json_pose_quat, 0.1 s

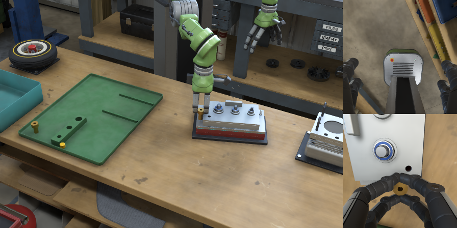R 570 -394 89, 0 0 -100, 77 -63 0, 0, tips 19 -5 146, 18 4 146, -18 5 145, -18 -5 145. L 386 47 134, 0 0 -100, 0 -100 0, 126, tips 18 74 147, 18 -74 147, -18 -74 147, -18 74 147. Base. Camera 1544 -1164 984, -67 45 -60, 54 84 2
{"right": {"position": [0.570, -0.394, 0.089], "rotation": [0.001, -0.904, -0.427, -0.002], "gripper": 0.000, "thumb": [0.019, -0.005, 0.146], "index": [0.018, 0.004, 0.146], "middle": [-0.018, 0.005, 0.145], "ring": [-0.018, -0.005, 0.145]}, "left": {"position": [0.386, 0.047, 0.134], "rotation": [0.000, 1.000, 0.000, -0.001], "gripper": 0.126, "thumb": [0.018, 0.074, 0.147], "index": [0.018, -0.074, 0.147], "middle": [-0.018, -0.074, 0.147], "ring": [-0.018, 0.074, 0.147]}, "base": [0.000, 0.000, 0.000]}

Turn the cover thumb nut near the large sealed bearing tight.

{"right": {"position": [0.571, -0.396, 0.090], "rotation": [0.000, -0.905, -0.425, -0.002], "gripper": 0.009, "thumb": [0.018, -0.015, 0.147], "index": [0.018, 0.014, 0.147], "middle": [-0.018, 0.015, 0.146], "ring": [-0.018, -0.015, 0.146]}, "left": {"position": [0.386, 0.046, 0.134]}}
